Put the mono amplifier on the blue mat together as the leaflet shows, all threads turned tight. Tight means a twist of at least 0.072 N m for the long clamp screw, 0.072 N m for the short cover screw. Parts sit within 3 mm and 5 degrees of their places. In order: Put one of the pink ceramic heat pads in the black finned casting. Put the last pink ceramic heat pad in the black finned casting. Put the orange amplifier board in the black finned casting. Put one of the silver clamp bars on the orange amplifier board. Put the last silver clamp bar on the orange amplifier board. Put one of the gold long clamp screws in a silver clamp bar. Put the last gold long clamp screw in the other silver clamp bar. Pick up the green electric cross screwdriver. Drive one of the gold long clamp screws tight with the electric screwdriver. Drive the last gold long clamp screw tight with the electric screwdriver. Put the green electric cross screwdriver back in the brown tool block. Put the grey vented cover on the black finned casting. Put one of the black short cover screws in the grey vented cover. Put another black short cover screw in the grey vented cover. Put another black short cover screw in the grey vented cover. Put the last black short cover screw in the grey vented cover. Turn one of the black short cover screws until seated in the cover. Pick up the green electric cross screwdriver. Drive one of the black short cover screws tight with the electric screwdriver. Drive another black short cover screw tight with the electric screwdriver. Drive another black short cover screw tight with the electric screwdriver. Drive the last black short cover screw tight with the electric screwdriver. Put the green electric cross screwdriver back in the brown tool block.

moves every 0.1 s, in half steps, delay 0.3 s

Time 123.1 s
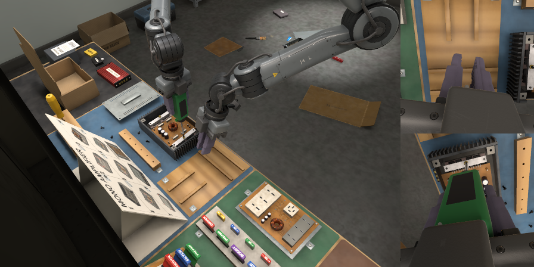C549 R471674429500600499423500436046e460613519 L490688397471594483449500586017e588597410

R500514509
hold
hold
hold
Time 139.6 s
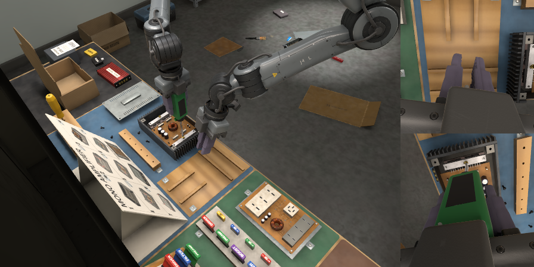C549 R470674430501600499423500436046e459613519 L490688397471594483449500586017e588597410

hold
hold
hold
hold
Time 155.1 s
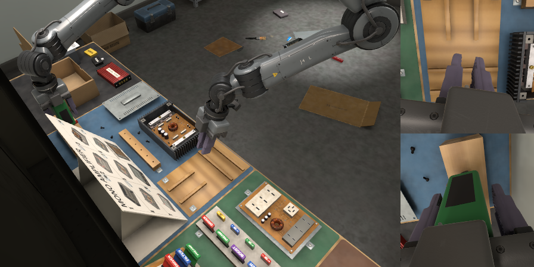C549 R373683433501600498424499435064e429605499 L490688397471594483449500586017e588597410

R500418500
R501400498
R502394501500502500476
R509404512503506499500
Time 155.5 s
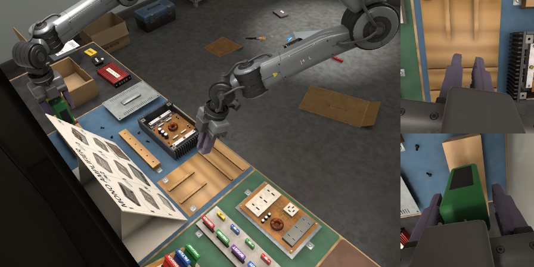C549 R373673433500600498424499435064e431606499 L490688397471594483449500586017e588597410

R520426525503516499500e539510497
R535480543501534498500
R548534557501548498500
R556564564500554500500
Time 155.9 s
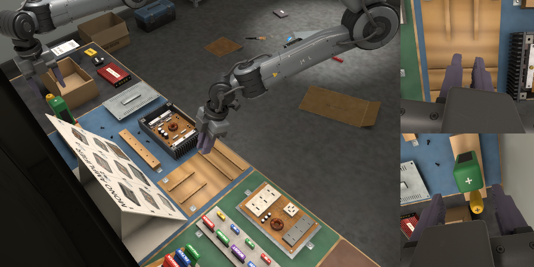C549 R374652435500600499421499438064e438607495 L490688397471594483449500586017e588597410

R555572565500554500500
R554576567501554498500
R552576566500554500500
R555574565500554500500
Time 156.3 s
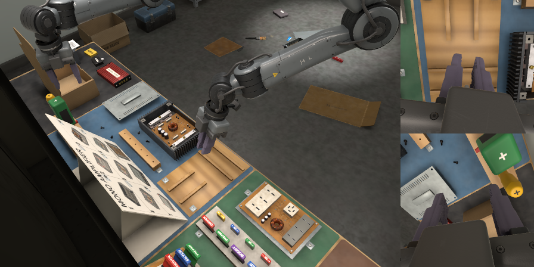C549 R385659447500600499405500470051e450612506 L490688397471594483449500586017e588597410

R555574565500554500500
R553574564500552500500
R554574567501552498500
R555574565501554498500
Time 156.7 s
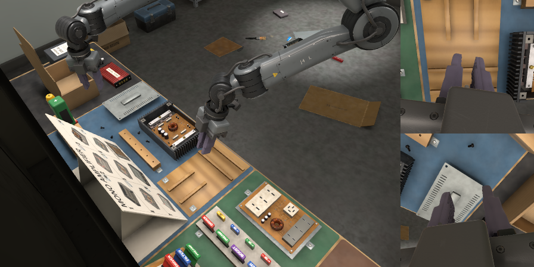C549 R397676462500600499401500512040e461614522 L490688397471594483449500586017e588597410

R553574564500552500500
R551568561502548501500
R546560553502544501500
R532542537500532500500
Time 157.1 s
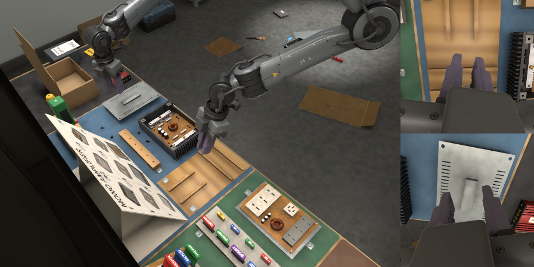C549 R409692477500600499414501551040e473612533 L490688397471594483449500586017e588597410

R519526522500518500500
R506510510500508500500
hold
R500500500
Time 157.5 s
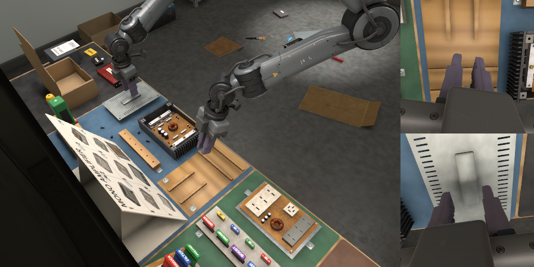C549 R417704487500600500432500573040e482609536 L490688397471594483449500586017e588597410

hold
R498502499
R495506497
R491512492
R488522489
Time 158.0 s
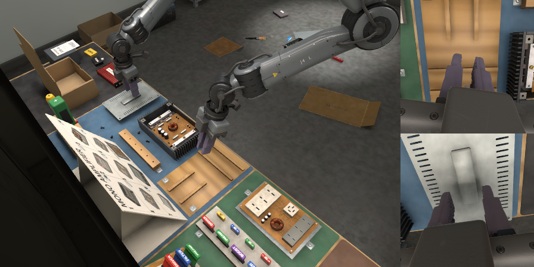C549 R418705488500600500433500575040e483609536 L490688397471594483449500586017e588597410

R486528488
R491526492
R498520499
R502510501
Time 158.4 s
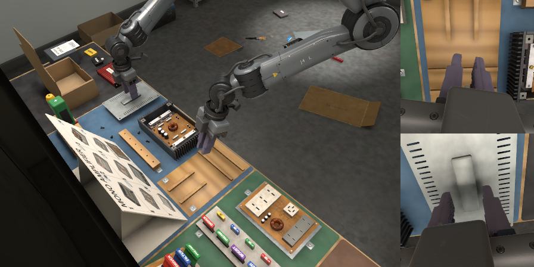C549 R416708486500600500433500574040e480610534 L490688397471594483449500586017e588597410

hold
hold
R500500500500500500460
hold
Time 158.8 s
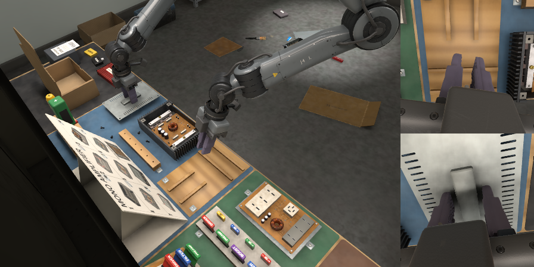C549 R415712486500600500433500574040e478611532 L490688397471594483449500586017e588597410

hold
hold
hold
hold
hold
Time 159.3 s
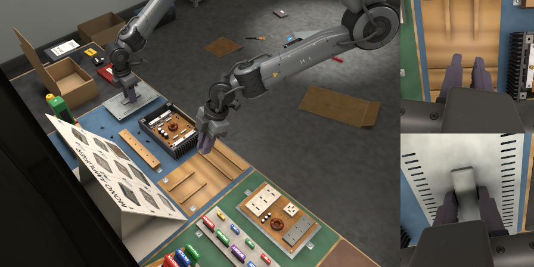C549 R415712485500600500433500575026e478611531 L490688397471594483449500586017e588597410

hold
R500486500
R504470498500498500500
R515458486500484500500
R528454470500468500500
R544468454500454500500
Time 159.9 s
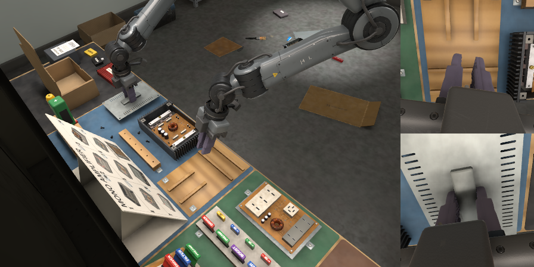C549 R415710485500600500433500574025e479610533 L490688397471594483449500586017e588597410

R555484444500442500500
R561492440500438500500
R562492439498436499500
R564492440498436499500
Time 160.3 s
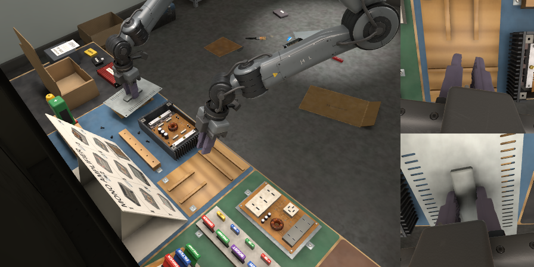C549 R421702479500600500418500558025e478610538 L490688397471594483449500586017e588597410

R564492440500436500500
R562492439500436500500
R562492439501436498500
R562490439501438498500
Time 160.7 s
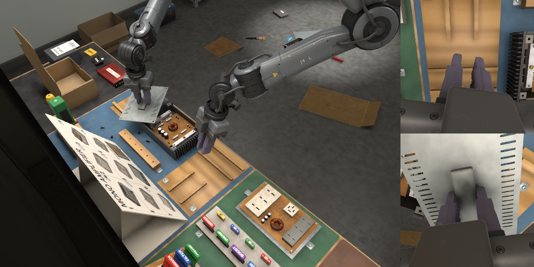C549 R435701466500600500401500512025e470610542 L490688397471594483449500586017e588597410

R561492440498438499500
R558496443498440499500
R551502451500448500500
R531514469500470500500
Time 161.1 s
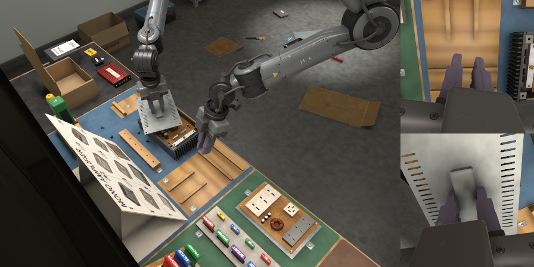C549 R449699453500600501407500464025e460612537 L490688397471594483449500586017e588597410

R510524490
R500518500
R498506499
hold
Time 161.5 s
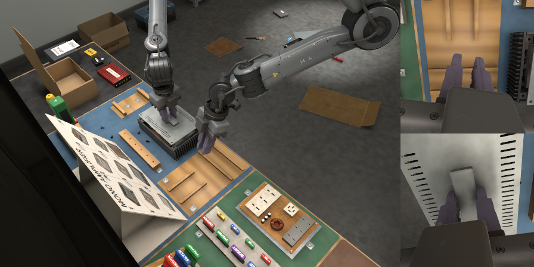C549 R460700442499600500426500433025e455613527 L490688397471594482449500586017e588597410

hold
R502506501501500498500
R503512502
R502514501
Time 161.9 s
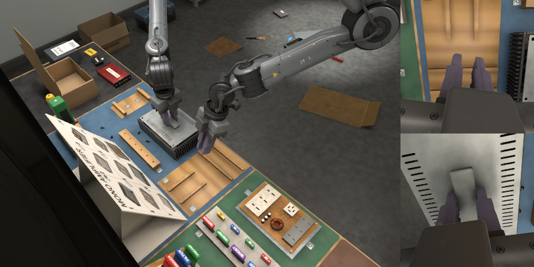C549 R460703442500600500426500433025e455613526 L490688397471594483449500586017e588597410

R500512500
R500506500
hold
hold
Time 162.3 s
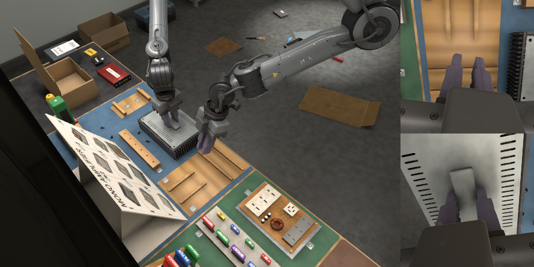C549 R460705443501600500426501433025e456614525 L490688397471594483449500586017e588597410

R500502500498500499513
hold
hold
hold
hold
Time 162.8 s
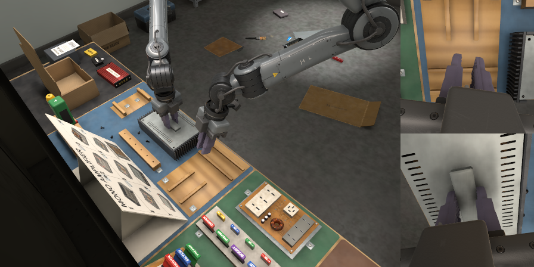C549 R460706443500600500426500433025e456614525 L490688397471594483449500586017e588597410

R502500501
hold
hold
hold
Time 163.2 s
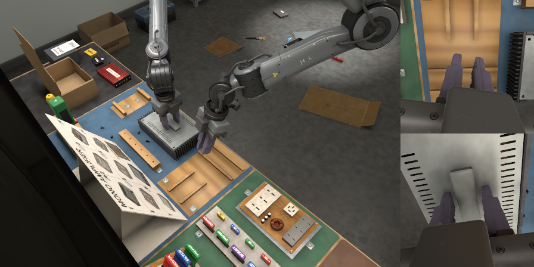C549 R460706443501600500426500433039e456614525 L490688397471594483449500586017e588597410

R500486500
R496472500500498500478
R473466503500490500500
R445466508500480500500
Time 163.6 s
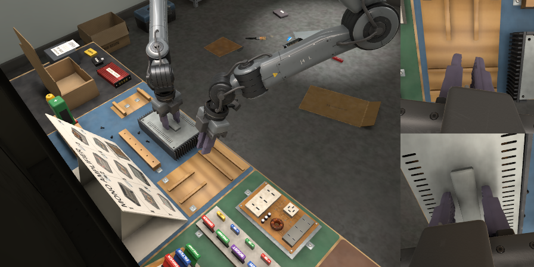C549 R460706443501600500426500433038e456614525 L490688397471594483449500586017e588597410

R416484515500470500500
R397504515500462500500e479498500
R388512515502458501500e471498490
R388514515500458500500
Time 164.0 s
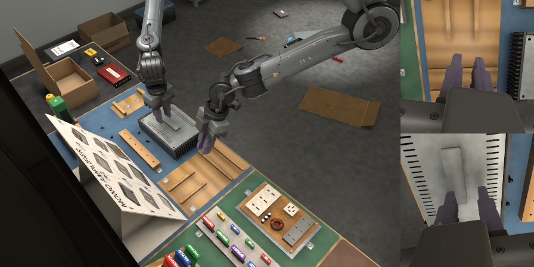C549 R452699444501600499434500425022e455613528 L490688397471594483449500586017e588597410

R387514517500460500500
R387512517499460502500
R389512513499458502500
R392514517500460500500
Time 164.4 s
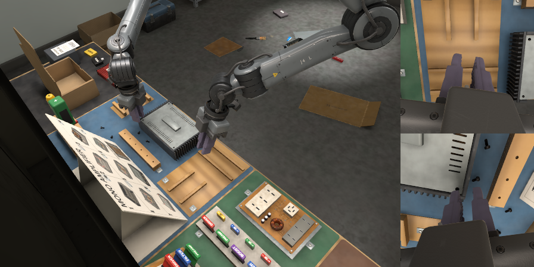C549 R427702447501600500461500408017e448613527 L490688397471594483449500586017e588597410

R400518515500464500500
R417522513500468500500
R452526507500482500500
R486526501
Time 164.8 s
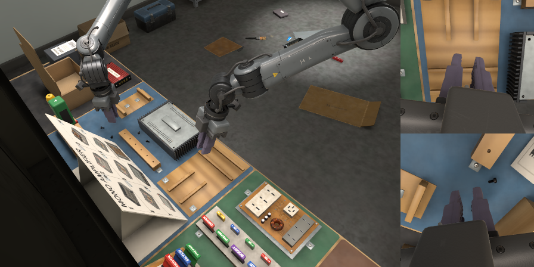C549 R403705451500600500490500400017e433610523 L490688397471594483449500586017e588597410

R503518499
hold
hold
R500500500
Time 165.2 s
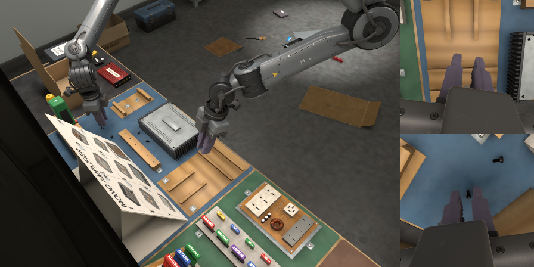C549 R394710452501600500502500400017e425606517 L490688397471594483449500586017e588597410

R500502500
R500510500
R502518501
R501526503
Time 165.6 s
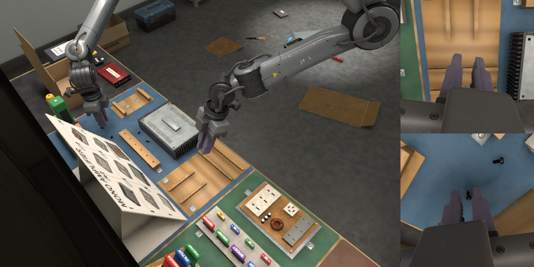C549 R394711452500600500502500400017e425606517 L490688397471594483449500586017e588597410

R501528503
R499524502
R500520500
R500510500
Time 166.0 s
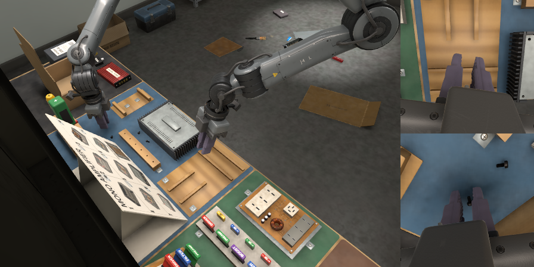C549 R394715452500600500502500400017e424606515 L490688397471594483449500586017e588597410

hold
hold
R500502500500500500493
hold
hold
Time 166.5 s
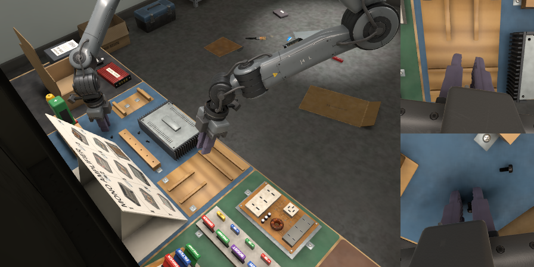C549 R394718453500600500502500400016e424606512 L490688397471594483449500586017e588597410

hold
R500502500500500500497
hold
R502502501500500500497
hold
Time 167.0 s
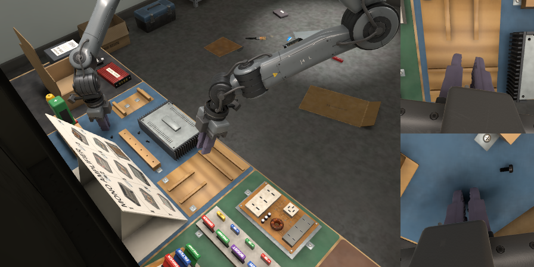C549 R394718453500600500502500400009e424606512 L490688397471594483449500586017e588597410

hold
R502488501 L498492503499502502500
R504474500500506500500 L491484511498502508500
R514472496502526501500 L470488536494506519500
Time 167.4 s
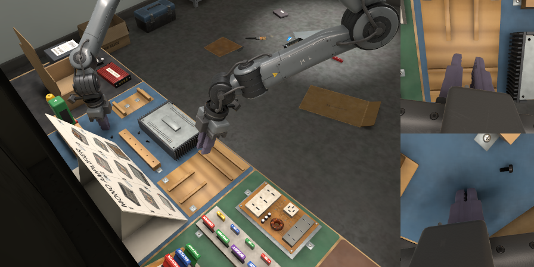C549 R394718452500600500502500400003e424606512 L490688397471594483449500586017e588597410

R527478497504546500500 L451496562489512533500
R533482498507558499500e549518507 L440500578483514543500
R536482497509562500500 L435498587481516549500
R536480497509562500500 L432496592481516549500
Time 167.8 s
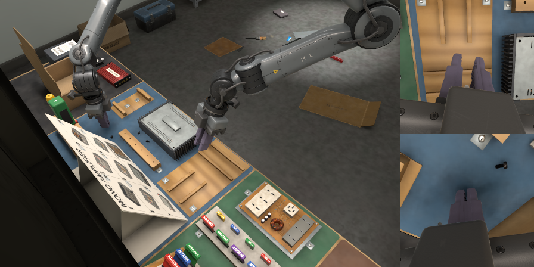C549 R396714452500600500493500400003e426607516 L487686400464591481451498587017e588596410

R535480495506562501500 L430494591480516551500
R534482496506562501500 L431494594480518551500
R537482496506562501500 L434494592481518549500
R537480496509562500500 L440492586483516546500
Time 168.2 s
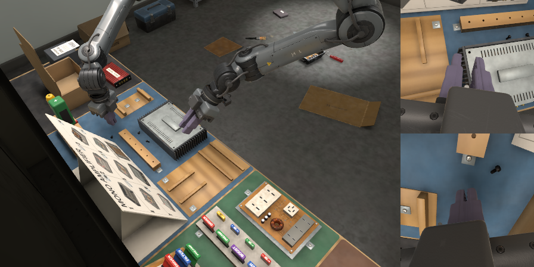C549 R404710452501600506449506414003e437611517 L473685419433570477463495593017e585601420

R537480496509562500500 L448492576486514541500
R538480494506562501500 L464494556490510529500
R538482494506562501500 L478496531493506517500
R538482494507564499500 L491498516498502508500
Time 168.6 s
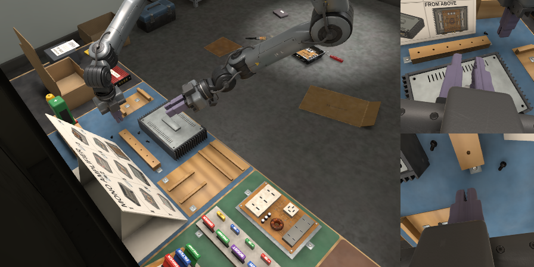C549 R412705451505599510415509448003e447613517 L458684439410538479477498597017e573607432

R538480494507562499500
R537480496509562500500 L501500498500500500500
R538482494508562502500
R538482494506562501500 L498500499
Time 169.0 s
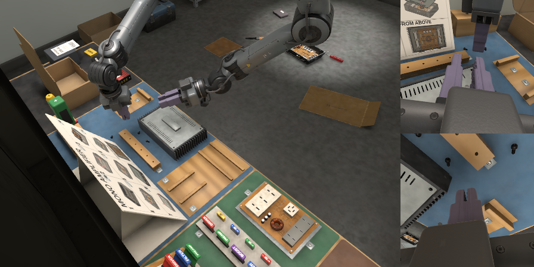C549 R420701450510599511401510495003e456613516 L452683447404522482482500598017e565610437

R538482494507562499500
R536480493507562499500
R537480491506562501500
R536482493509562500500
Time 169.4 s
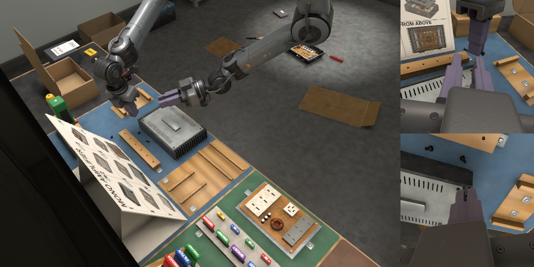C549 R428697448515598511410509543003e464613516 L452683447404522482482500598017e565610437

R535482495509562500500
R534480492506558501500
R532484495506554501500
R524488495504542500500
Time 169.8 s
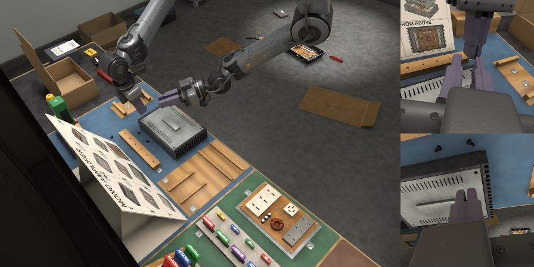C549 R437692447519598508441505580003e470613516 L452683447404522482482500598017e565610437

R514492496503526499500
R507496499
R503498499500502500500
hold
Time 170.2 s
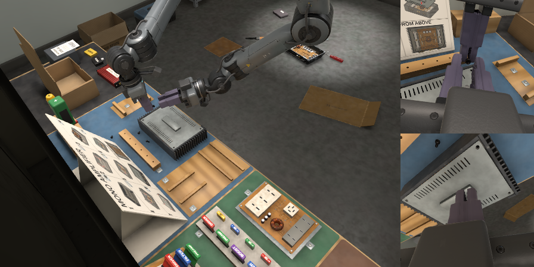C549 R443689446521598504477501597003e474612517 L452683447404522482482500598017e565610437

hold
L491502500
L480506498
L475506495
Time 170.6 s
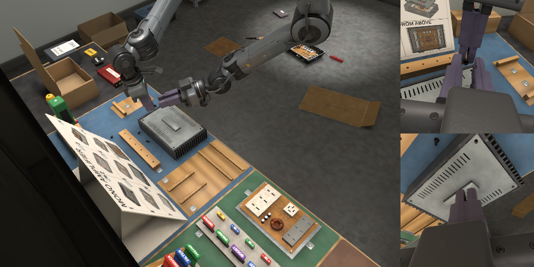C549 R444688446522598504482500598003e475612517 L452683447404522482482500598017e565610437

L479506497
hold
hold
L501500498498500499493
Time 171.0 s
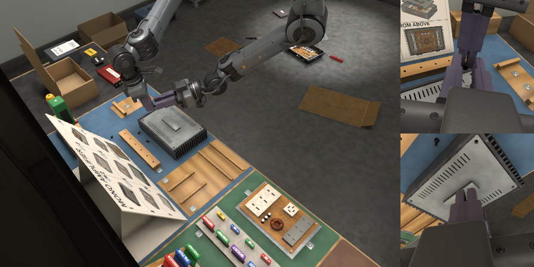C549 R444688445522598504482500598003e475612517 L448684446404522482482500598017e561611438

hold
L500500500500500500493
hold
L500500500
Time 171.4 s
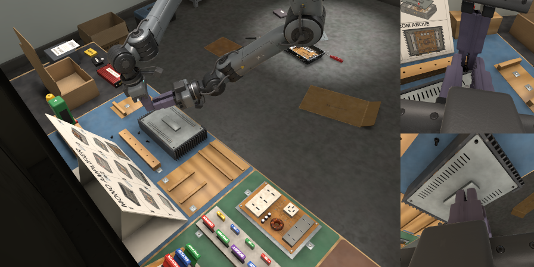C549 R444688446522598504482500598003e475612517 L448684446404522482482501598017e561611438

L499500502500500500496
hold
hold
hold
hold
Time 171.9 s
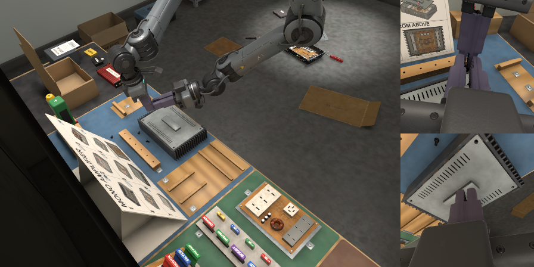C549 R444688446522598504482500598003e475612517 L448685446404522482481501598010e561611438

hold
L500500500500502500497
L500500500500502500497
L500500500500500500497
L499500502500500500497
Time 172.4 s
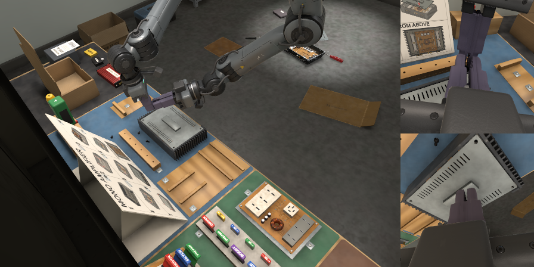C549 R444688446522598504481500598003e475612517 L448685446404522482481501598008e561611438

R500500500500500500514 L499500502500500500497
L500500500500500500497
L500500500500500500497
L500500500500500500497
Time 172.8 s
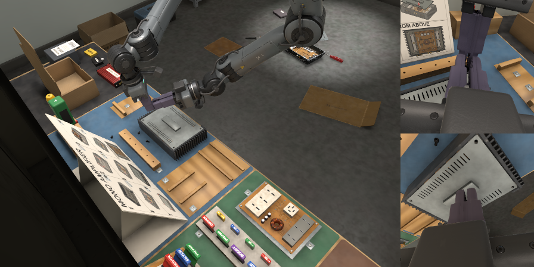C549 R444688446522598504481500598003e475612517 L448684446404522482482501598008e561611438

L500500500500500500497
L500500500500500500497
L500500500500500500497
L500500500500500500497
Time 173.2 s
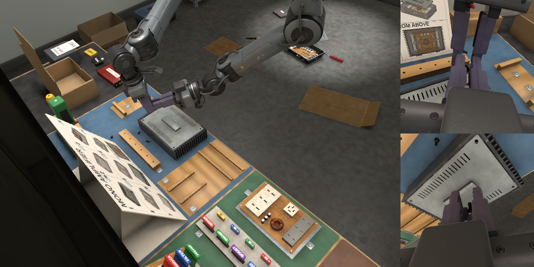C549 R444688446522598504482500598017e475612517 L448684446404522482482501598008e561611438

L500500500500500500497
L500500500500500500497
L500500500500500500497
R498498499 L503498499500500500497
R492490498 L513496501500500500497
R483480502499498502500 L527498497502500497497
R469480519494486510500 L530512476506498478497
R458486538489472519500 L525526452511496456500e539490451
R453498554484462525500 L520534436514494443500
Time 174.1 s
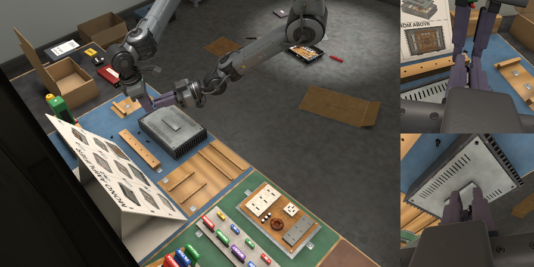C549 R443687445521598504481500598017e474612517 L450684447404523482482500598008e562611438

R453510563481456530500 L520536428514494439500
R454514568480452532500e553478576 L521538429515494437500
R454512568479452534500e566470567 L521536429515494437500
R456512565480454532500e561466559 L523532430514494439500
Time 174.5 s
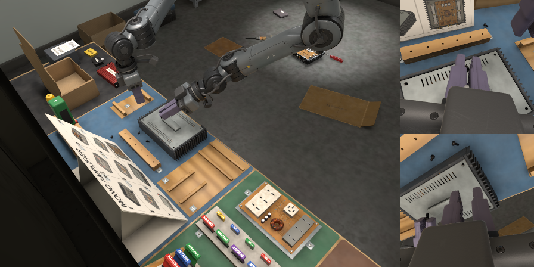C549 R434685454506600497459505591017e474612529 L455690435418555482478499598008e570608429

R459510560482458531500e544468552 L525530436514496443500
R471506543487468523500e523478541 L517526454509496459500
R484504525490480513500 L510520474507498476500
R493502512494492506500 L505512491503498490500
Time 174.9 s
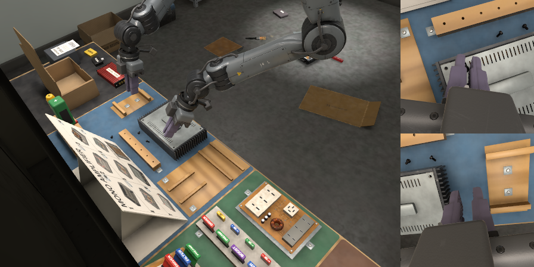C549 R424687469485597480428504570017e486606544 L460697420452587487474500596008e568609420

hold
hold
hold
L500502500500500496500
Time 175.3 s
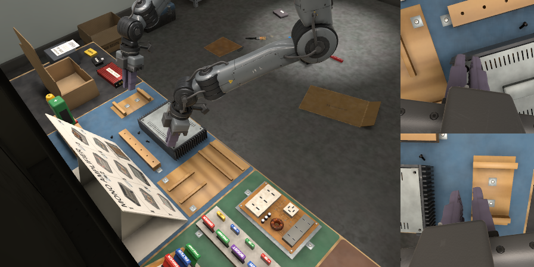C549 R421688474480594472420501559017e490602550 L462701415466594490472500596008e562610419

L502504501502500492500
L500506500503500486500
L500508500504500481500
L500508500503500486500
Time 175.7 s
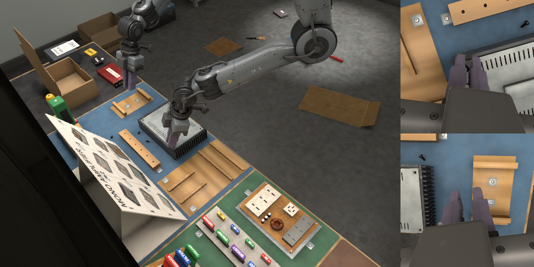C549 R421688474480594472420500560017e490602550 L462701415468594490472500596008e562610419

L502508501501500489500
L502508501
L500510500
L500512500
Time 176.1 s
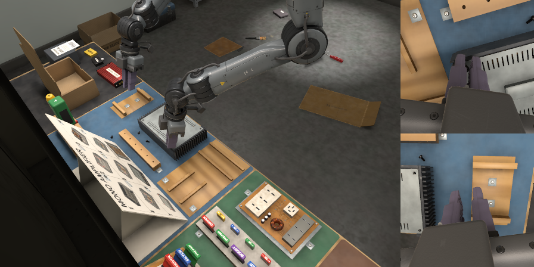C549 R420688474480594472420500560017e490602550 L462703415479597493472501596008e557612420

L500510500
L500506500
hold
hold
